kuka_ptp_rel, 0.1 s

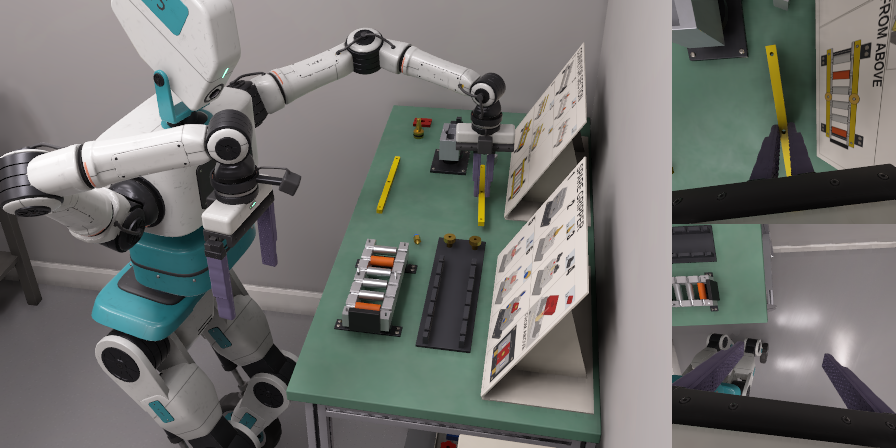R joints -11 135 33 94 -44 99 -154, 381 -336 1145, 0 0 -100, 0 -100 0, 128. L joints 110 50 -122 64 -71 81 -66, 550 443 885, 0 0 -100, 96 26 0, 13. Torso joints 298. Base. Camera 948 -1203 1956, -35 74 -57, 92 40 -5

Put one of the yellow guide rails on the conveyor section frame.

L: PTP_REL {A1 2.57, A2 -0.52, A3 -0.41, A4 -0.48, A5 0.80, A6 2.32, A7 -0.15}
L: GRIP(0.2)
